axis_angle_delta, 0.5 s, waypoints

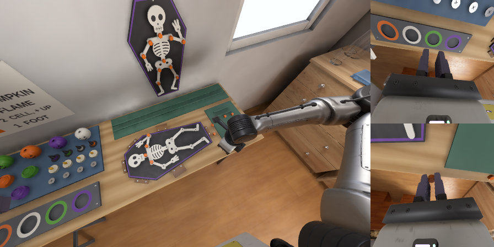R 333 -250 64, 0 -1 -100, 41 -91 1, 13. L 358 481 179, 0 0 -100, 9 -100 0, 18. Camera 222 -22 589, 46 -16 -87, -32 -95 0

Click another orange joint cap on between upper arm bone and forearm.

right position: 1.0 18.7 -0.1; rotation: 0.03 0.00 1.00 26.9; gripper: 0.0
left position: 0.0 0.0 0.0; rotation: -0.70 -0.70 -0.13 0.1
